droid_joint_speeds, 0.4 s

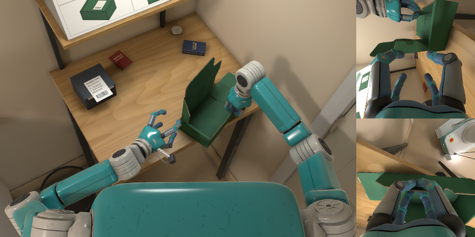R joints 48 24 -32 78 45 -103 -63, 528 -195 914, 4 3 -100, -19 98 2, 2, tips 0 -7 123, 6 0 123, 0 9 122, -7 0 122. L joints 20 33 -51 126 -6 -46 88, 427 41 992, 75 -59 -30, -60 -43 -68, 63, tips 0 38 123, 38 0 123, 0 -38 123, -38 0 123. Torso joints 524. Base. Camera -149 93 2031, 50 -7 -87, -3 -100 6

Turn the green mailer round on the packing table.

[0.00, 0.00, 0.00, 0.00, 0.00, 0.00, 0.00, 1.00, 0.000, 0.000, 0.000, 0.000, 0.000, 0.000, 0.000, 0.000, 0.000, 0.000, 0.000, 0.000, 0.06, -0.07, 0.00, -0.09, 0.02, 0.00, -0.01, 0.50, 0.000, 0.000, 0.000, 0.000, 0.000, 0.000, 0.000, 0.000, 0.000, 0.000, 0.000, 0.000, 0.000, 0.000, 0.000, 0.000]
